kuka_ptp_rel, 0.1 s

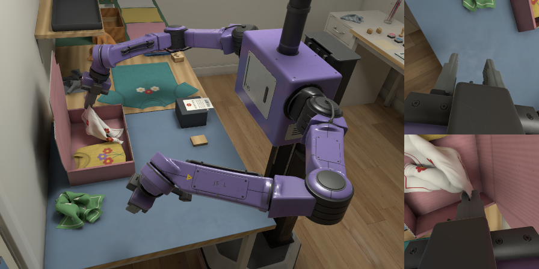R joints 73 44 110 81 -89 -92 -26, 663 -267 141, 39 -1 -92, 92 -2 39, 3. L joints 98 64 81 96 -51 -74 15, 572 254 187, 24 -43 -87, -58 -79 23, 42. Torso joints 728. Base. Camera 631 825 896, -28 -71 -64, -95 31 7

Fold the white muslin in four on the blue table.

R: PTP_REL {A1 0.05, A2 0.48, A3 1.01, A4 1.36, A5 0.15, A6 -1.47, A7 0.97}
R: GRIP(5.2)
L: PTP_REL {A1 -0.09, A2 0.05, A3 -0.03, A4 0.08, A5 -0.11, A6 0.15, A7 -0.06}
SET_torso({t1 1.0})
